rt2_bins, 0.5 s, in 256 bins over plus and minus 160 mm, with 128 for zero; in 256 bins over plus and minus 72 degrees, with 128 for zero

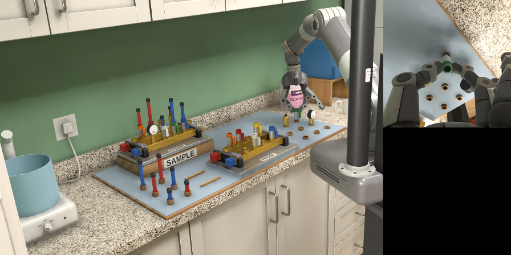R 737 -114 961, -2 -5 -100, -35 -94 5, 14, tips 0 -20 174, 30 109 169, 0 18 177, -30 109 169. Camera -887 789 1502, 92 -23 -31, -27 -96 -9

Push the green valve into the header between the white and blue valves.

0 89 167 174 128 128 128 255 128 128 128 128 123 131 128 128 128 128 125 130
